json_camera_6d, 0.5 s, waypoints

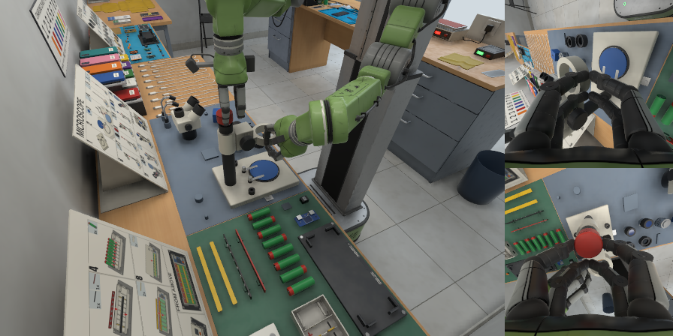R -49 -133 638, -1 71 70, -17 -69 70, 33, tips 18 -24 146, 18 24 145, -18 5 146, -18 -5 146. L 58 -66 703, -30 6 95, 30 95 3, 0, tips 19 6 146, 18 -7 146, -18 -7 146, -18 6 146. Base. Camera 614, 0 -72 -70
{"right": {"position": [-0.049, -0.133, 0.638], "rotation": [-0.985, 0.111, -0.129, -0.170, -0.691, 0.703], "gripper": 0.033, "thumb": [0.018, -0.024, 0.146], "index": [0.018, 0.024, 0.145], "middle": [-0.018, 0.005, 0.146], "ring": [-0.018, -0.005, 0.146]}, "left": {"position": [0.058, -0.066, 0.703], "rotation": [0.908, -0.292, 0.301, 0.296, 0.955, 0.033], "gripper": 0.000, "thumb": [0.019, 0.006, 0.146], "index": [0.018, -0.007, 0.146], "middle": [-0.018, -0.007, 0.146], "ring": [-0.018, 0.006, 0.146]}, "base": [0.000, 0.000, 0.000]}

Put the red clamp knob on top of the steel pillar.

{"right": {"position": [-0.048, -0.129, 0.641], "rotation": [-0.998, 0.040, -0.052, -0.065, -0.700, 0.711], "gripper": 0.018, "thumb": [0.018, 0.001, 0.135], "index": [0.018, -0.013, 0.128], "middle": [-0.018, -0.031, 0.120], "ring": [-0.018, 0.032, 0.119]}, "left": {"position": [0.058, -0.066, 0.703], "rotation": [0.908, -0.290, 0.303, 0.294, 0.955, 0.034], "gripper": 0.000, "thumb": [0.019, 0.003, 0.145], "index": [0.018, -0.003, 0.145], "middle": [-0.018, -0.004, 0.144], "ring": [-0.018, 0.003, 0.144]}, "base": [0.000, 0.000, 0.000]}
